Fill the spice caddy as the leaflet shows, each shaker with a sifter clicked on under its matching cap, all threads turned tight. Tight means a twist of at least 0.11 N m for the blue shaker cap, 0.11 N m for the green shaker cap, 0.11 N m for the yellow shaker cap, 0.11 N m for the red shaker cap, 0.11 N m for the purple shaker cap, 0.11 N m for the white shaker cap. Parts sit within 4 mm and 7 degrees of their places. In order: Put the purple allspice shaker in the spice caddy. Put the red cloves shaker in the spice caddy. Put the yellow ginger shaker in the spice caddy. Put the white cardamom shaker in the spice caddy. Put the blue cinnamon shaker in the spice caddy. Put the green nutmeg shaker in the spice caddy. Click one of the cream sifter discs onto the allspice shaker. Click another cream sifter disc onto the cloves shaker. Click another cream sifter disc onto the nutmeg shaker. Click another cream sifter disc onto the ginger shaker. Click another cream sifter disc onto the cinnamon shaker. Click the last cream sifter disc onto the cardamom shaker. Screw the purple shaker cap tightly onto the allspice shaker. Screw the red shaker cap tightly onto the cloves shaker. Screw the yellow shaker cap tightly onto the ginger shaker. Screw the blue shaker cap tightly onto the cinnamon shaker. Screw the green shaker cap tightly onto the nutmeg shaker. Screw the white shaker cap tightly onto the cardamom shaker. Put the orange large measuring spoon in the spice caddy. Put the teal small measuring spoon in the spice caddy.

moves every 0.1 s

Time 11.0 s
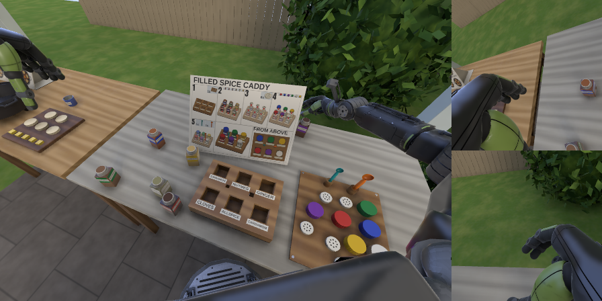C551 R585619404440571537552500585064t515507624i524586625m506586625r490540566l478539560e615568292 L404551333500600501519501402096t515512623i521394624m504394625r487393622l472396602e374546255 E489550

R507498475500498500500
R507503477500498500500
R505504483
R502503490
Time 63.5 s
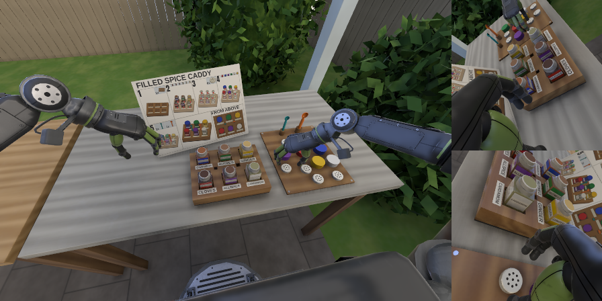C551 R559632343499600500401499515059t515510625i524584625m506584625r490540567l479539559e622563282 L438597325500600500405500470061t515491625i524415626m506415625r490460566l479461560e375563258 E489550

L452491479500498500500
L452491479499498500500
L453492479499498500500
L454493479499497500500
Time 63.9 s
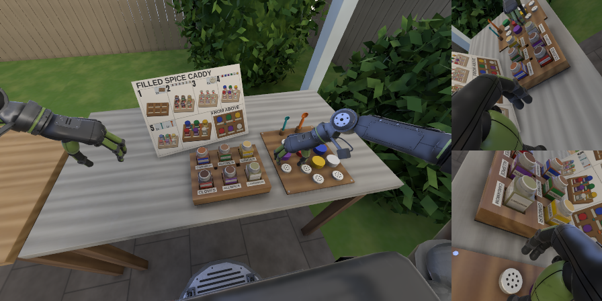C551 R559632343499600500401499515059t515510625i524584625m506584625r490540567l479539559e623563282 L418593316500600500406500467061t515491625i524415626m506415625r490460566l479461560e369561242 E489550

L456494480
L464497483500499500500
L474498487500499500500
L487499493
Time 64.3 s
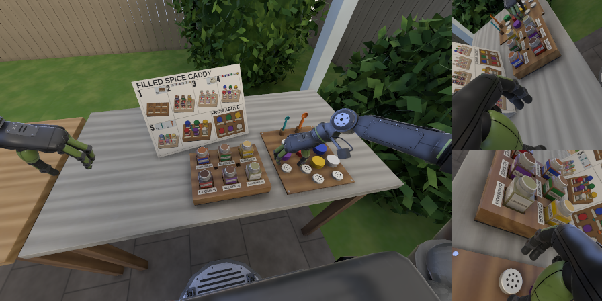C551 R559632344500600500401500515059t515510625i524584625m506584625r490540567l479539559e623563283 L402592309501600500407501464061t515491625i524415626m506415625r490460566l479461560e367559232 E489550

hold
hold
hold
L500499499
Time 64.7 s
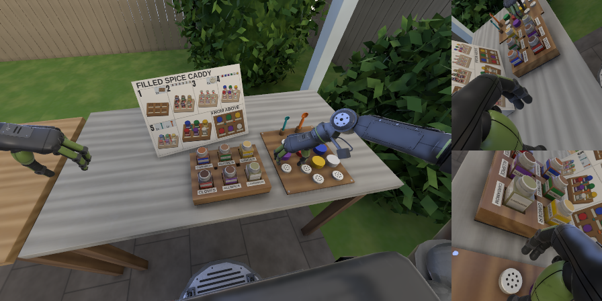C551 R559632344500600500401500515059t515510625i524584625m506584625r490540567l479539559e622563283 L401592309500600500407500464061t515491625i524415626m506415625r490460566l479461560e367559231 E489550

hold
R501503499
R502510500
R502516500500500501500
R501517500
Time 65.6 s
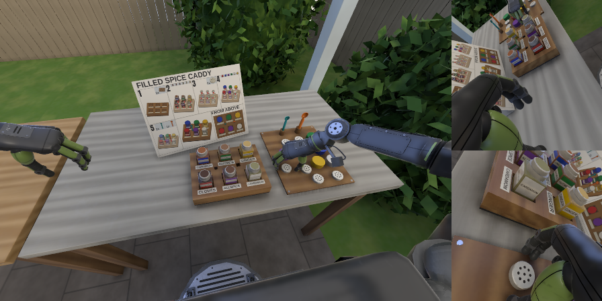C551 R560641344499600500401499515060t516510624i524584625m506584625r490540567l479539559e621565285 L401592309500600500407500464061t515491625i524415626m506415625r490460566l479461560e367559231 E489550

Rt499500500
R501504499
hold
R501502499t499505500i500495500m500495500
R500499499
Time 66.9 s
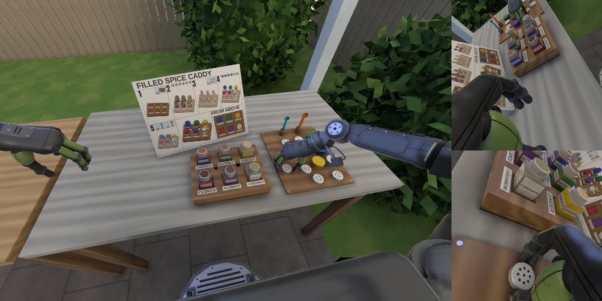C551 R560641344499600500401499515038t515518625i524571625m506570625r490540567l479539559e621565285 L401592309500600500407500464061t515491625i524415626m506415625r490460566l479461560e367558231 E489550

Rt500505500i500496500m500495500
Rt500501500i500496500m501500500
Ri500496500m500501500
Rt500503499i500501500m500498499r500500499
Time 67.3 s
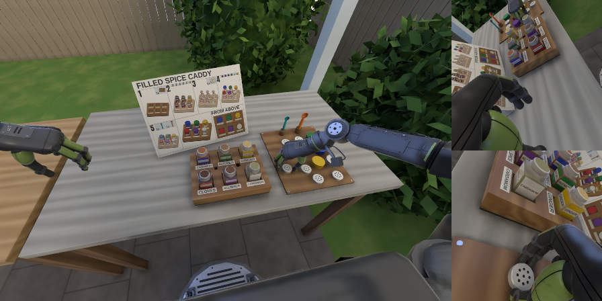C551 R560641344499600500401499515035t515518625i524567625m506569626r490540567l479539559e621565285 L401592309500600500407500464061t515491625i524415626m506415625r490460566l479461560e367558231 E489550

R500495499t500509499i500499500m500496499r500500498l500500499
R500486499i500499499r500500497l501500497
R496474498i500497499r500500497
R489464496t500506499m500495499r500500497
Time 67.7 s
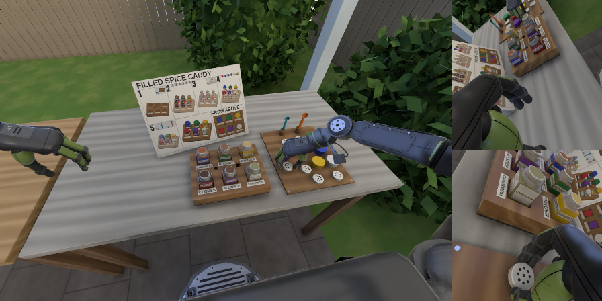C551 R559636344499600500401499515034t515520625i524568625m506569626r490540564l479539557e622563283 L401592309500600500407500464061t515491625i524415626m506415625r490460566l479461560e367558231 E489550

R479461493r500500497l500500498
R469463491r500500497
R463469489
R458475488m500496499r500501498l500501499
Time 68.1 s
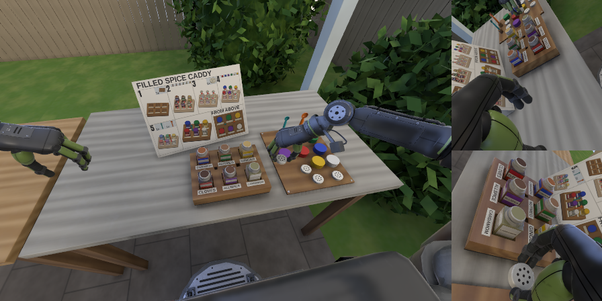C551 R547621340499600500401499515034t515520625i524567625m507568626r490540561l479539555e621560285 L401592309500600500407500464061t515491625i524415626m506415625r490460566l479461560e367558231 E489550

R456479487e488495519
R455482486e485494522
R454486486
R453490486
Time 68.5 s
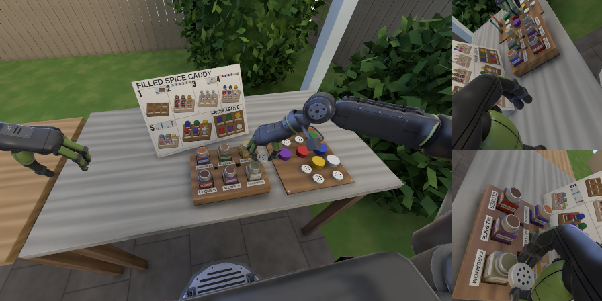C551 R527613335499600500401499515034t515520625i524567625m507569626r490541560l479540554e615559294 L401592309500600500407500464061t515491625i524415626m506415625r490460566l479461560e367558231 E489550

R454493486
R455497486
R461502488
R471507490
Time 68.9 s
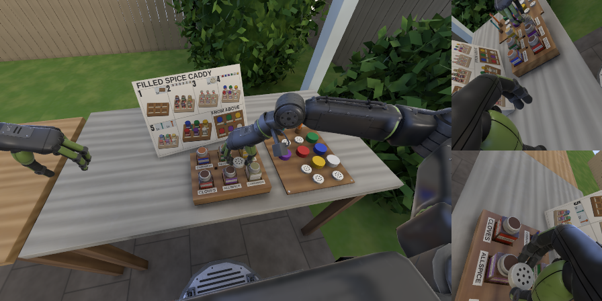C551 R508612329499600500401499515034t515520625i524567625m507569626r490541560l479540554e605560305 L401592309500600500407500464061t515491625i524415626m506415625r490460566l479461560e368558231 E489550

R484507494e488500510
R495503497e495498504
hold
R502500499
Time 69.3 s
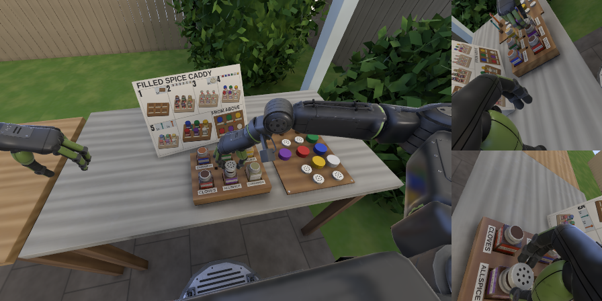C551 R504614328499600500401499515034t515520625i524567625m507569626r490541560l479540554e601560307 L401592309500600500407500464061t515491625i524415626m506415625r490460566l479461560e368558231 E489550

hold
R501501499501500499500t501507499i499498500m499496498r500501499l500500499 L501499499
R500505499502500499500
R500508498503500500500
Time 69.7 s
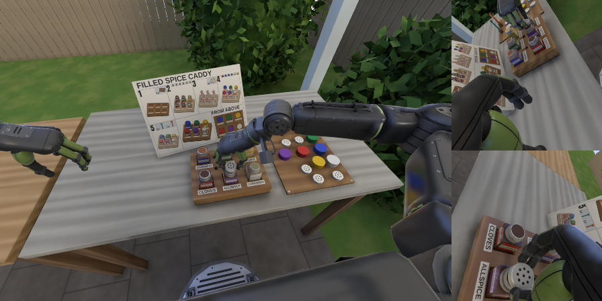C551 R504616328499600501401499515034t516520625i524568625m506568625r490542559l478540554e601560307 L401592309500600500407500464061t515491625i524415626m506415625r490460566l479461560e368558231 E489550

R501509498503500500500
R502508499
R501509499
R501507499
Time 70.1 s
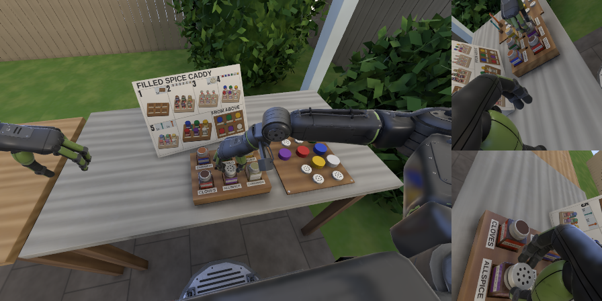C551 R504620328499600504401499515034t516520625i523568625m506568625r490542559l478540553e601562307 L401592309500600500407500464061t515491625i524415626m506415625r490460566l479461560e368558231 E489550

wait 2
Rt500505499m500497499
R501499499t500502500i500499500m500499500
Rt500499500i500501500m500501500
R501498499t500497500i500503500m500503500
R501496499t500495500i500506500m500505500
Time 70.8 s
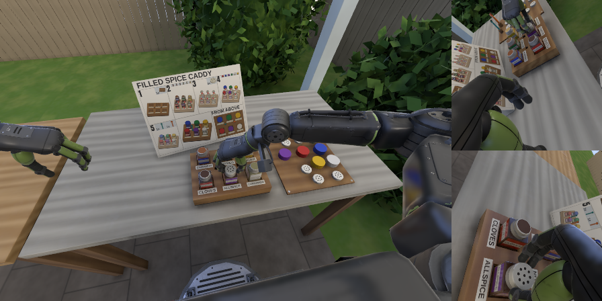C551 R503620328500600504401499515036t516518625i524569626m506570625r490542559l478540553e601562307 L401592309500600500407500464061t515491625i524415626m506415625r490460566l479461560e368558231 E489550

R501492499t500487500i500515500m500515500r500499503l500500502
R501488499t499492500m500513500r500499505
R503485499
R511488499499500496500r500499504l500500502
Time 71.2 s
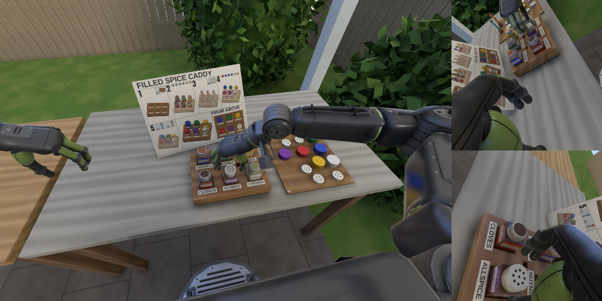C551 R504616327500600504401499515060t515509625i524583626m506584625r490541563l478540555e602560307 L401592309500600500407500464061t515491625i524415626m506415625r490460566l479461560e368558231 E489550

R519493498497500492500t500501500r500500502
R521498497496501491500r500500502
R519503497496501492500l500500502
R512508498497500495500
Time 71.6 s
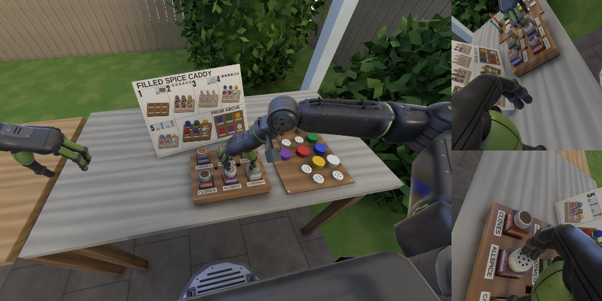C551 R512615327511599499402511516060t515510625i524584625m506584625r490541565l478540557e603558306 L401592309500600500407500464061t515491625i524415626m506415625r490460566l479461560e367558231 E489550

R505511499
R501513499l501499502
R502517498m501501501
R504520499
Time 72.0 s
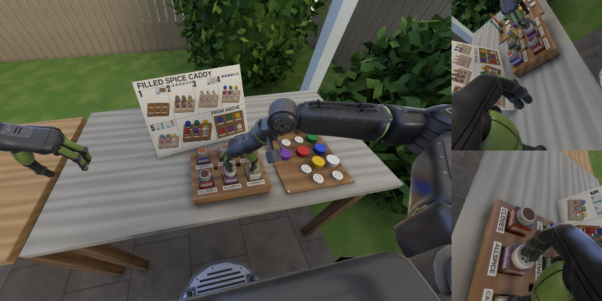C551 R512617327510599499402510516056t515510625i523580625m506581624r490541566l479539559e603559307 L401592309500600500407500464061t515491625i524415626m506415625r490460566l479461560e368558232 E489550

R505523499i501505501
Rm501505502
R506520498i500508502m501507502
R501500502500500500500t500502500i500507502m501506502
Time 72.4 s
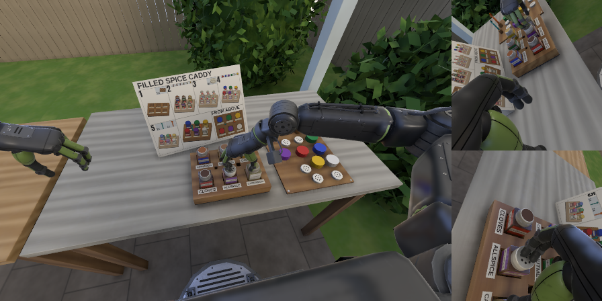C551 R511617328508600500402508516054t515510625i524579624m506579624r490541566l479539560e604560307 L401592309500600500407500464061t515491625i524415626m506415625r490460566l479461560e367558232 E489550

Ri500508502m501506503
hold
Ri500499500m500499500
Rm499499500
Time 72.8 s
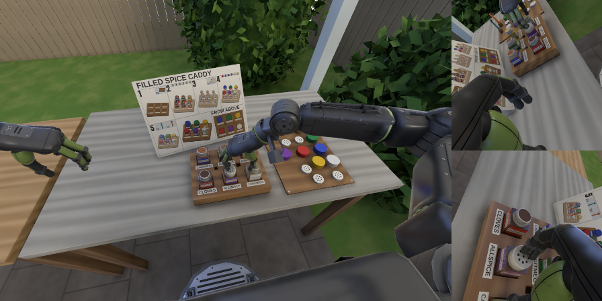C551 R511617328506600500401506516058t515512625i524584626m507584626r490541566l479539560e604560305 L401592309500600500407500464061t515491625i524415626m506415625r490460566l479461560e367558231 E489550

Ri500498500
R501500498i500498499m499499500
R502494499i500498499
R502488499i500498499m500499500
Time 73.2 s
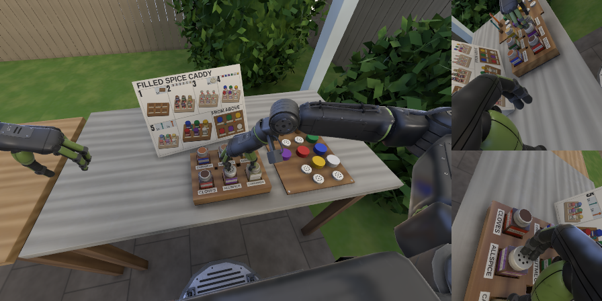C551 R512616328507600499402507516056t515512625i524582625m506583626r490541566l479539560e604560305 L401592309500600500407500464061t515491625i524415626m506415625r490460566l479461560e368558231 E489550

R501489499
hold
R500498499i500500501
hold
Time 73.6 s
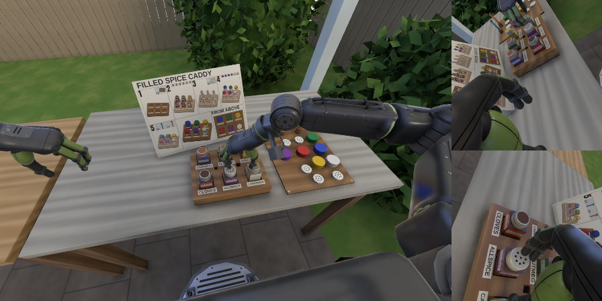C551 R512614328508600499402508516056t515512625i524582625m506582626r490541566l479539560e604559305 L401592309500600500407500464061t515491625i524415626m506415625r490460566l479461560e368558231 E489550

R503498499t500498500i500502501m500501500
R513496500i500502500
R525494501500499501500
R539496501500498501500
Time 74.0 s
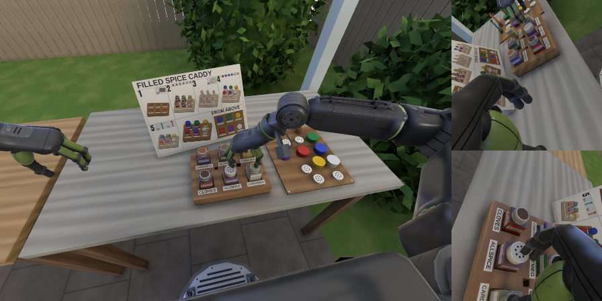C551 R517612328507600500401507515058t515510625i524583626m506583626r490541566l479539560e608558302 L401592309500600500407500464061t515491625i524415626m506415625r490460566l479461560e368558231 E489550

R548502501500497502500
R552506502500496502500
R553508503499496502500
R553510503499497501500
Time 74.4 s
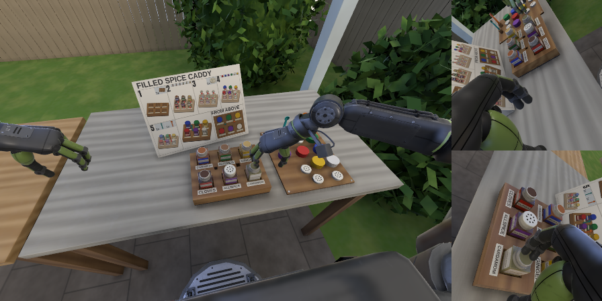C551 R537614329505600500401505510059t515510625i524584626m506583626r490541566l479539560e620559287 L401592309500600500407500464061t515491625i524415626m506415625r490460566l479461560e367558231 E489550

R552511502500497501500
R551511502500496502500
R551512502500496502500
R551514502500496502500
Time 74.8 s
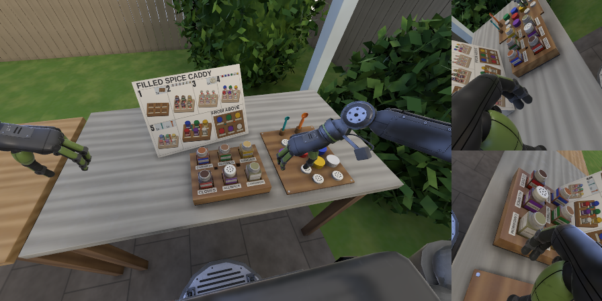C551 R560620331502600499400502505059t515510625i524584626m506583626r490541566l479539560e627558274 L401592309500600500407500464061t515491625i524415626m506415625r490460566l479461560e367558231 E489550

R551515502500496501500
R549516503500496501500
R545517502500497501500
R535518501500498501500
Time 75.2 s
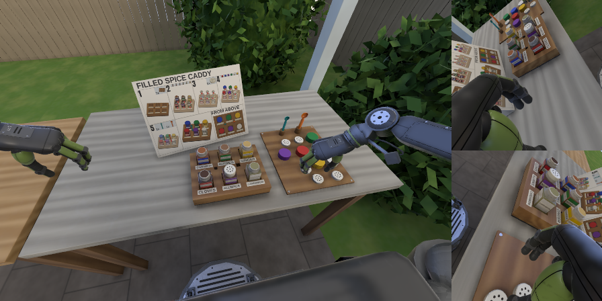C551 R580627332499600499400499500059t515510625i524584626m506583626r490541566l479539560e629558269 L401592309500600500407500464061t515491625i524415626m506415625r490460566l479461560e367558231 E489550

R523516500501498500500
R511509500
R503502500
R500499499500500500500
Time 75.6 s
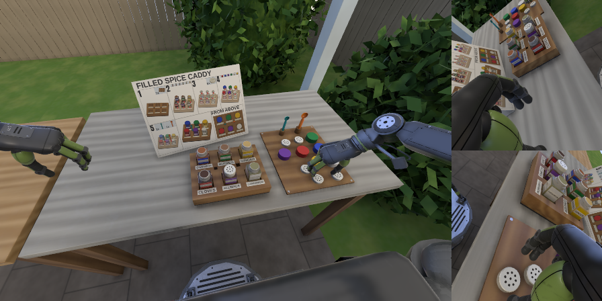C551 R587632333499600500400499498059t515510625i524584626m506583626r490541566l479539560e629558269 L401592309500600500407500464061t515491625i524415626m506415625r490460566l479461560e367558231 E489550

hold
hold
R501506499t500505500i500495500m500495500
R501513499
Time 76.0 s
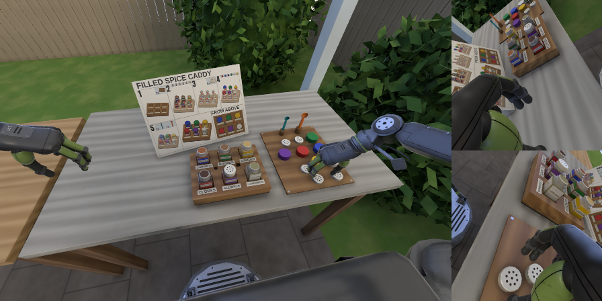C551 R587634333499600500400499499055t515512625i524581626m506581626r490541566l479539560e629558269 L401592309500600500407500464061t515491625i524415626m506415625r490460566l479461560e367558231 E489550

R500516498t500505500m500495500
R500515499t500504500i500495500m500494500
R500514499t500504500i500495500m500494500e498502507
R500512499t500504500i500494500m500494500e498500507
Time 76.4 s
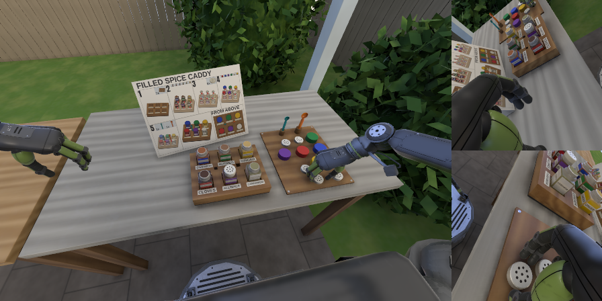C551 R587641332499600500400499499043t515517625i524575626m506574626r490541566l479539560e628560272 L401592309500600500407500464061t515491625i524415626m506415625r490460566l479461560e367558231 E489550

R500506499t500504500i500494500m500494500
Rt500504500i500494500m500494500
Rt499505500i500494500m500494500
Rt500505500i500494500m500494500
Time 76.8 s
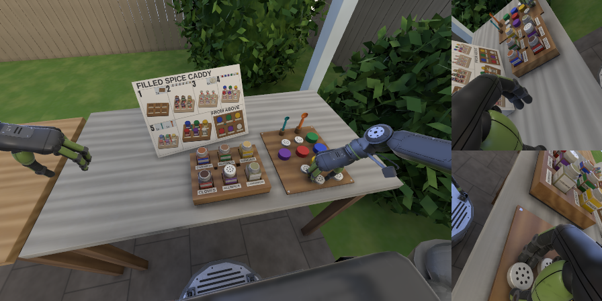C551 R587641332499600500400499499035t515519625i524568626m506568626r490541566l479539560e628560272 L401592309500600500407500464061t515491625i524415626m506415625r490460566l479461560e367558231 E489550

Rt500501500i500494500m500499500
R499499499t500505499i500498499m500498499
R498490499t500509498i499498499m500497498r500500498l500500498
R495479499r500500497
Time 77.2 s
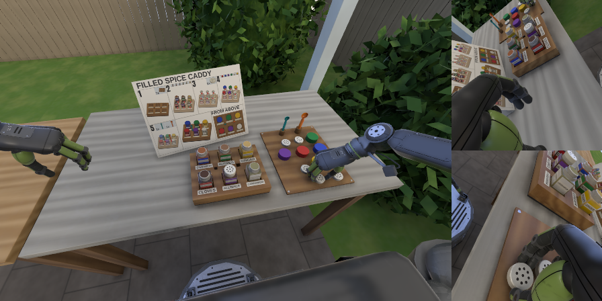C551 R586639332499600500400499499033t515520624i524568626m506568626r490541565l479539559e628559272 L401592309500600500407500464061t515491625i524415626m506415625r490460566l479461560e367558231 E489550

R481471498t501509499i499496499m500495499l501500497
R466469496t501508499r500500497
R456472496r499500497l501500498
R452476496
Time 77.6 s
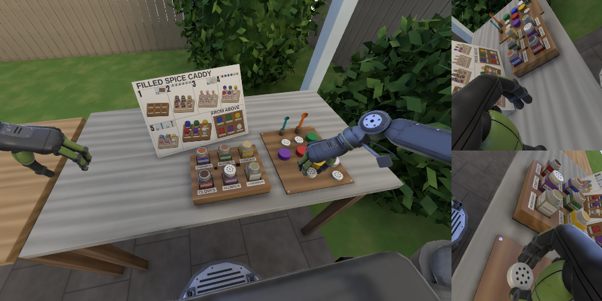C551 R572627331499600500400499499033t515520625i523568626m506567626r490541561l479539556e628558271 L401592309500600500407500464061t515491625i524415626m506415625r490460566l479461560e367558231 E489550

R449479495t500508499i500496499r500501498l500501498
R449480495500500500500
R449482495
R448484495
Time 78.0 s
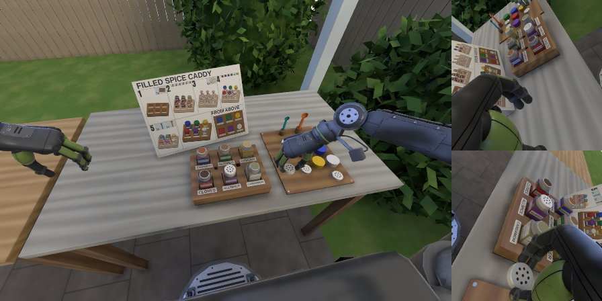C551 R550619329500600500400500498033t515519625i524567625m506567626r490541560l479540554e625559278 L401592309500600500407500464061t515491625i524415626m506415625r490460566l479461560e367558231 E489550

R447485495e484499530
R448486495
R448487495
R447489495
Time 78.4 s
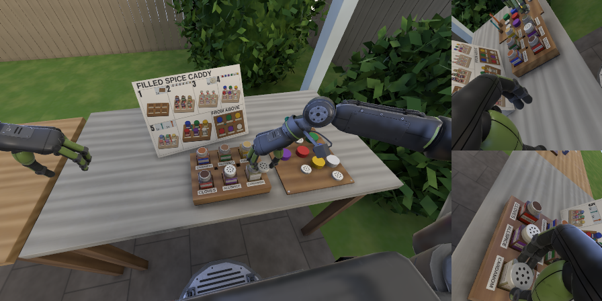C551 R527614327500600500400500498033t515519625i524567625m506567626r491541560l479540554e617559292 L401592309500600500407500464061t515491625i524415626m506415625r490460566l479461560e367558231 E489550

R447490495500500500500
R448491494e466495535
R447492495
R447494495
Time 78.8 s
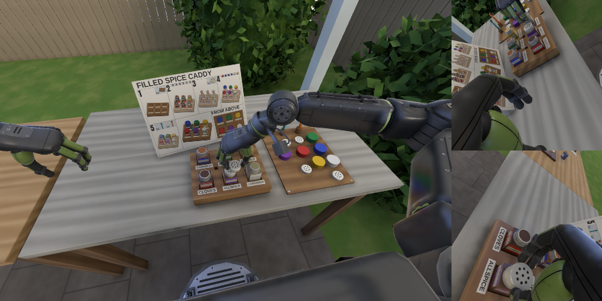C551 R503610325500600499400500498033t515519625i524567625m506567626r490541560l479540554e602557307 L401592309500600500407500464061t515491625i524415626m506415625r490460566l479461560e367558231 E489550

R448499495
R452503495
R464509496
R477513497
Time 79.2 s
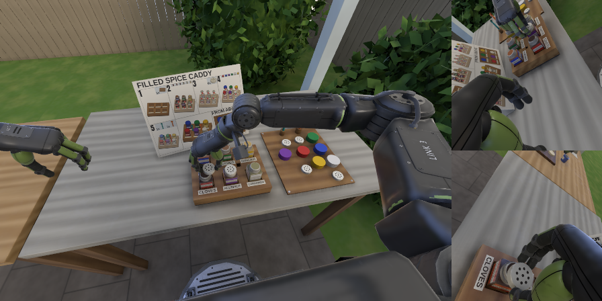C551 R485613324500600499400500498033t515519625i524567625m506567626r490541560l479540554e585559317 L401592308500600500407500464061t515491625i524415626m506415625r490460566l479461560e368558231 E489550

R490509498
hold
R502499499
hold
